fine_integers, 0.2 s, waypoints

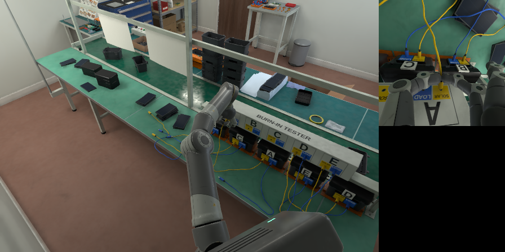R 494 -675 943, 15 -21 -97, 98 11 13, 0, tips 0 -14 158, 30 107 170, 0 8 160, -30 106 170. Base. Camera -42 220 1868, 49 -55 -68, -76 -65 -3
49368,-67454,94288,19388,21363,-740,0,0,-1375,15809,3034,10714,17009,0,821,16049,-3034,10639,17021,0,0,0

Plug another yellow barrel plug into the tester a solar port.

49550,-68110,93917,19369,21344,-714,0,0,-1016,15624,3034,10713,16999,0,302,15733,-3034,10595,17055,0,0,-1
